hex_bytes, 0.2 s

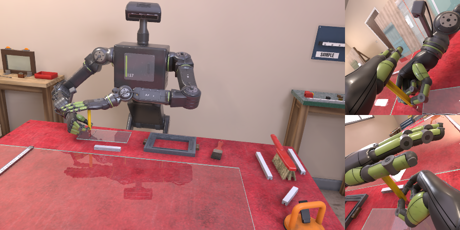R -327 539 1204, 91 40 -14, -14 -3 -99, 3, tips 18 34 106, 18 58 108, 6 45 63, -10 43 56, -22 41 51. L -363 502 1205, -44 88 -15, 83 47 29, 29, tips 55 -104 75, 27 -143 97, 5 -153 102, -18 -145 97, -40 -124 84. Base. Camera 593, 2 35 94, 100 -7 0

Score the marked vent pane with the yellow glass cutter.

7E37FA80981B81D7FEFFF8008008008008008008008008008008008008008008008078118357FD80F818B1B800800800800800800800800800800800800800800800800800800
